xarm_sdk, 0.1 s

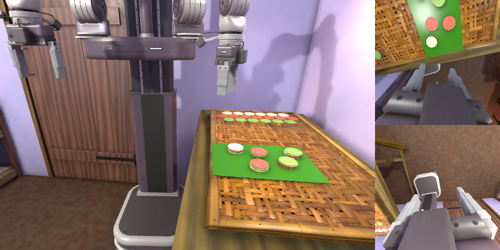R 347 -224 302, 0 0 -100, 0 -100 0, 94. L 322 307 256, 0 -1 -100, 87 -49 1, 60. Base. Camera 924 198 377, -93 -1 -37, -2 100 1
right.set_servo_cartesian([347.4, -224.3, 301.5, -179.9, 0.1, 0.0])
right.set_gripper_position(850)
left.set_servo_cartesian([322.2, 306.6, 256.1, 179.6, 0.2, 60.6])
left.set_gripper_position(543)
base.move(0.0, 0.0, 0.0)

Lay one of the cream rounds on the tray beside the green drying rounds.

right.set_servo_cartesian([347.4, -224.2, 301.6, -180.0, 0.1, 0.0])
left.set_servo_cartesian([313.7, 326.8, 242.2, 179.7, -0.3, 69.1])
base.move(-0.1, 0.1, 0.0)
